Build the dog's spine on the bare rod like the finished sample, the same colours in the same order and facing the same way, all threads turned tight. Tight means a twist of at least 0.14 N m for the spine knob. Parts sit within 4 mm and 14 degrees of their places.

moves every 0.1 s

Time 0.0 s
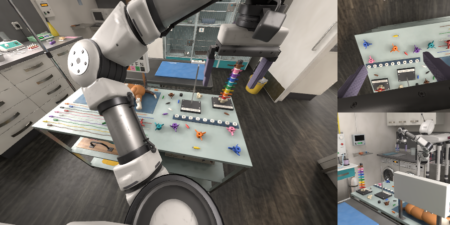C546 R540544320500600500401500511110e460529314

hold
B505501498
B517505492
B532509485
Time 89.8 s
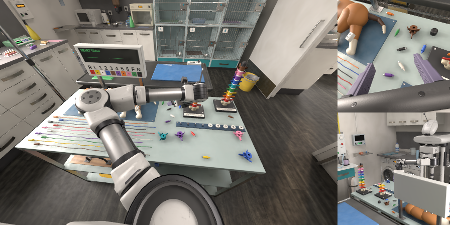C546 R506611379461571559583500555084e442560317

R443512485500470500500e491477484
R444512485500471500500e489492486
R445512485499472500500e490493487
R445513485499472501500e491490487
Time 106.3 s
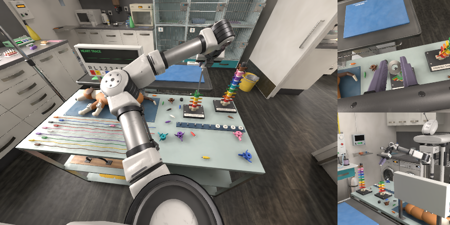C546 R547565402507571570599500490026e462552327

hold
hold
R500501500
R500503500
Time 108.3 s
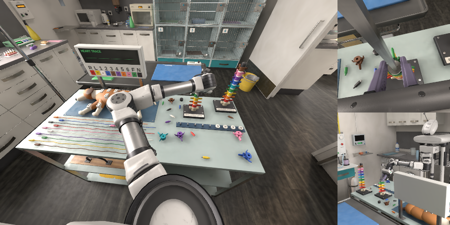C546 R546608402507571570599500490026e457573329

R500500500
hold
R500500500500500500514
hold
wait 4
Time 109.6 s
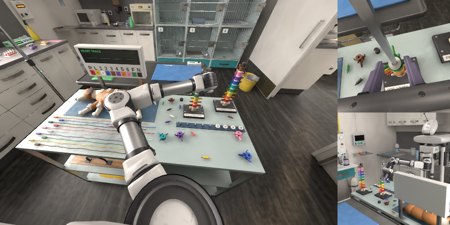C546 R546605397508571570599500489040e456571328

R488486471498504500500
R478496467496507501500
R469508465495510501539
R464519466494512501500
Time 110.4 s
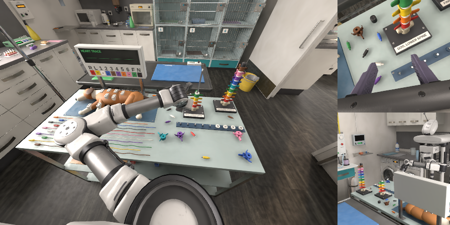C546 R520617372523580555592500461074e427579302

R475521481498508501500
R475516479501507499500
R471513474504507498500
R466513470505508497500
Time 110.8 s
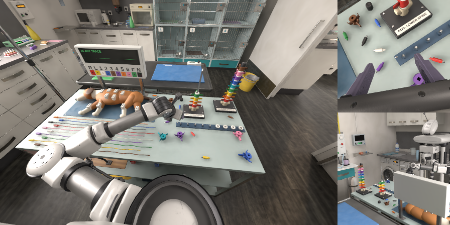C546 R509623362530578555587500451079e417586284

R464515467505510497500
R463518467504511497500e488515419
R463522468504510497500e496512420
R467526473503509497500
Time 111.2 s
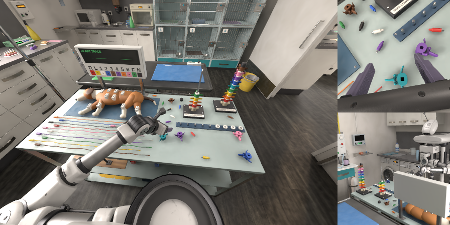C546 R493631349542573554579500439079e411593250

R474529478503508498500
R485527488502506499500
R494523497501504499500
R499514501
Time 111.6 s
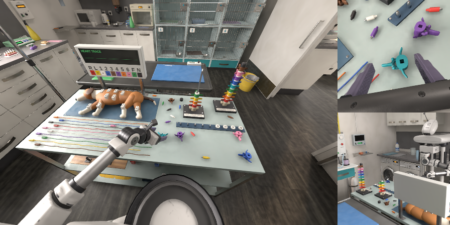C546 R488642345548570553574500433079e414599235

hold
hold
R500500500
hold
R500501501500505500500
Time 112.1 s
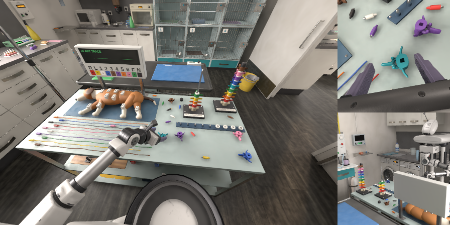C546 R488642345548570552574500433079e414599235

R500502502500509500500
R503508504500508500500
R505514506
R506515506
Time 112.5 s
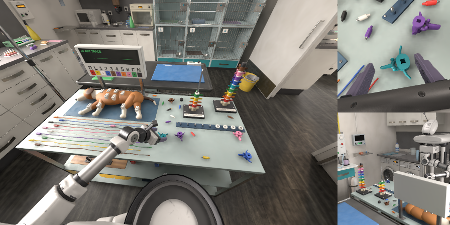C546 R489647347552571548568500426079e413600239

R505512505500500500460
R503507502500500500460
R500503501500500500460
R499501500
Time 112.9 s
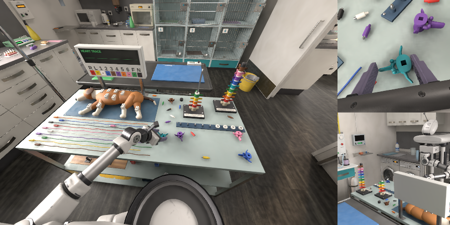C546 R490649348552570548567500426061e414602241

R500501500500500500460
R500501500500500500490
R500501500500500500490
R500501500500500500490
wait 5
R500490500
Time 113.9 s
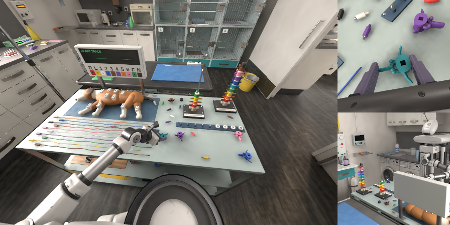C546 R490649348553570548567500426060e414602241

R501478500499501501500
R506464504499503501500
R512455508500505500500
R519452513500508500500
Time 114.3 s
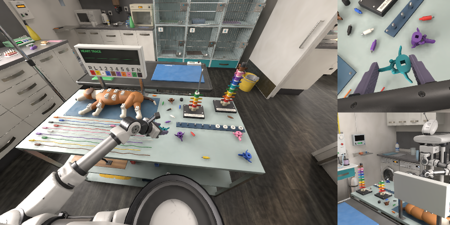C546 R493633350554571545564500423060e412594246

R524453517499511501500
R529455521499514501500
R531457523500515501500
R533459524500516500500
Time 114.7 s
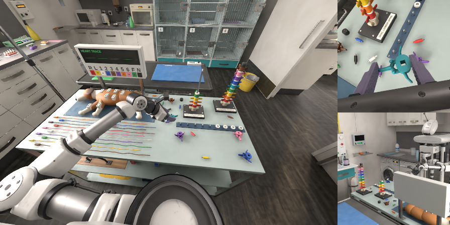C546 R505614359561573532547500412060e412585267

R533460524500516500500
R533461524500516499500
R533461524501516499500
R533460524501516498500
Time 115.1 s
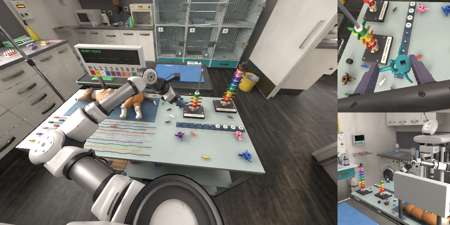C546 R519598369567572517524500403060e420578290

R532459524501516498500
R532459524500516498500
R531459523501516497500
R530457522501516497500
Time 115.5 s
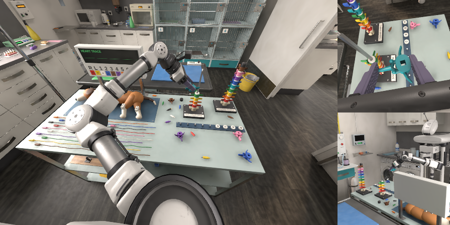C546 R533580378572570500501500400060e434572311

R528457520500515497500
R524461515500512499500
R519469511500508500500
R517480514501503501500
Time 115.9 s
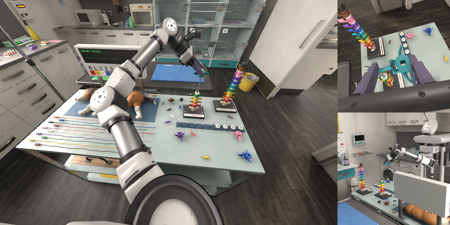C546 R542565385571569489485500401060e450564324

R517491518501500502500
R516499521
R514502520500499501500
R509502513
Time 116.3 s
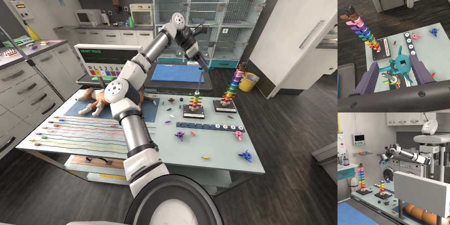C546 R549564392570571489485500401060e461560329

R503501505
hold
hold
R500501515500503500500
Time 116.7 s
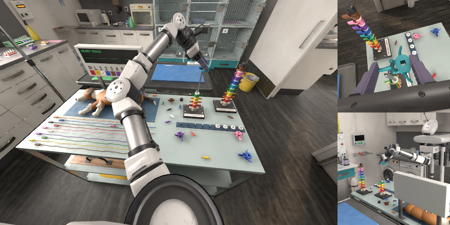C546 R549565394570571490485500401060e462560330

R499501529500506500500
R500502528500506500500
R500503518500504500500
R500505509
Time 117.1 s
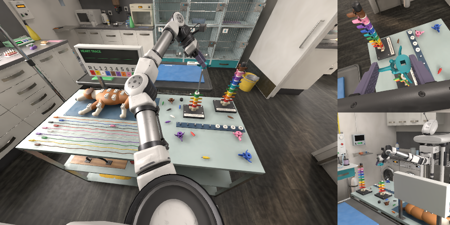C546 R549565403569571484478499402060e476558335

R500507503
R500510501
R499512500
R500515500
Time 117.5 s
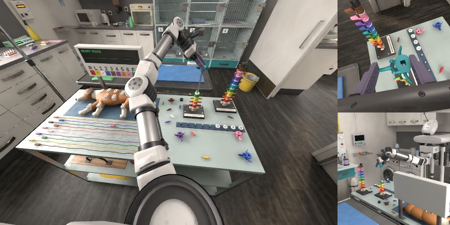C546 R549570404569571484478500402060e475560335

R500518500
R500526500
R500535501
R500544501
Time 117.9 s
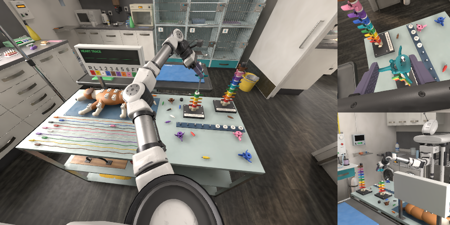C546 R549582404569571484478500402060e472567335

R500549501
R500548501
R500542501
R500532501
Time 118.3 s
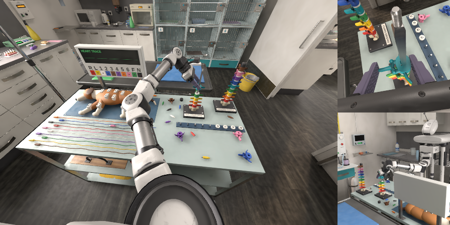C546 R549601404569571484478499402060e468578334

R500522501
R500514501
R500509501
hold
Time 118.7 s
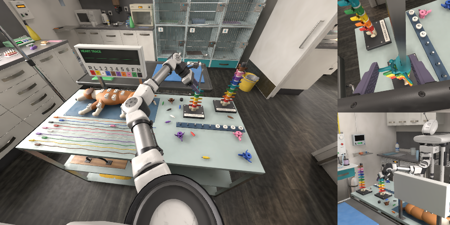C546 R549606404569571484478500403060e467581334

hold
R500501501500500500518
hold
hold
hold
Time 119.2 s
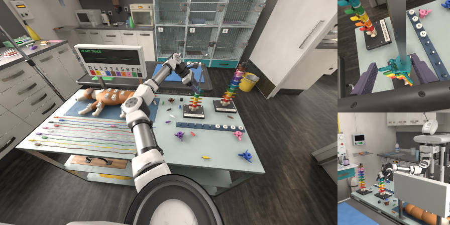C546 R549607404569571484478500402074e467582334

hold
hold
hold
R500499500
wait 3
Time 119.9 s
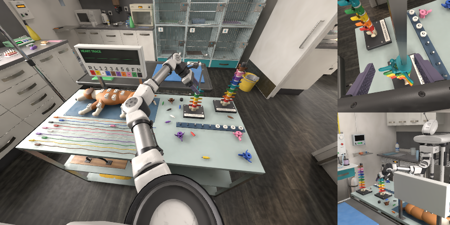C546 R549606404569571484478500403078e467582334

R493493501
R485485502500499500500
R479479499501495500500
R479478493500491501500
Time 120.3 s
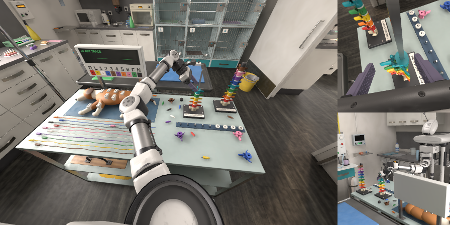C546 R544601404569571486481500402078e463579332

R485483484500484501500e457491476
R493490475500478501460
R501499467500473501500
R508506462500471500500
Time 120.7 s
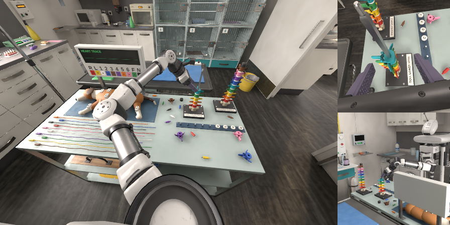C546 R540597395569572508511501401078e444576321

R515513460500470500500
R521518461499470500500
R527524465500473499500e496463488
R531529470500476498500e509476503
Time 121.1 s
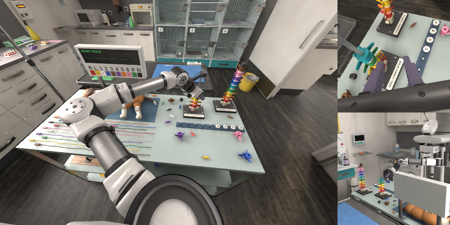C546 R548604379560571536550501414038e435563310

R535532476500478498500e519495518
R537533480501478498500e529511530
R537533481501475499500e540523539
R535531481500472499500
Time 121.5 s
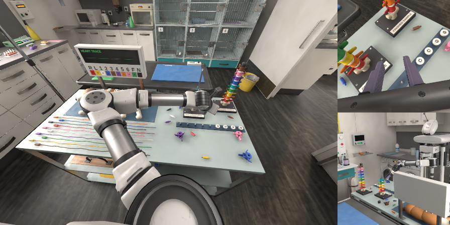C546 R563618369547570554575500434038e446565321

R532529481500470500500
R529528481500469500500
R525530483500470500500
R521533488500473501500
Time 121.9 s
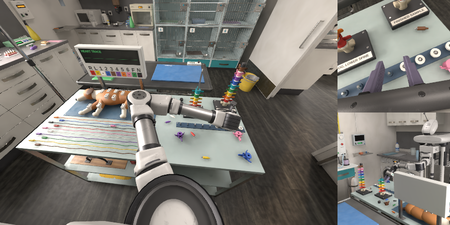C546 R575630361521570568596499472038e474576337

R514531496499482501500
R507526503499490500500
R502516504
R501506501500499500500
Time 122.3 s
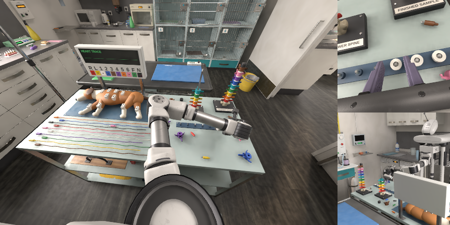C546 R580641361508571570599500490038e488584339

hold
hold
hold
R500507504
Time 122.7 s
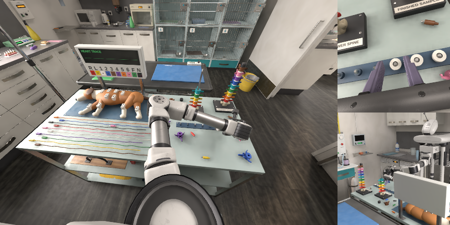C546 R580641361507571570599500490038e488584339

R500514507e501502500
R501515508e501504500
R501511506500500500462e501504500
R500507503
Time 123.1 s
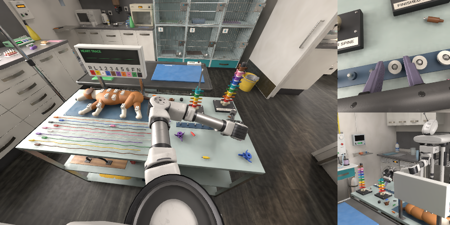C546 R580646364507571570599500490038e488585339

R500503501
R500501500
hold
hold
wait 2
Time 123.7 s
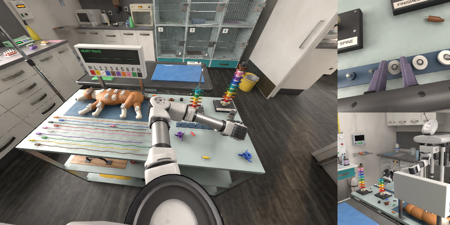C546 R580647364507571570599500490026e488586339

R500490500
R499478500
R497462502
R495453505
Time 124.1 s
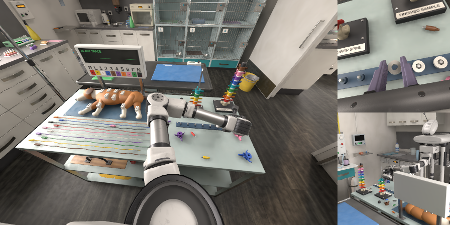C546 R579636364508571570599500490026e487582339

R491447509
R488446511
R484447515
R482448517
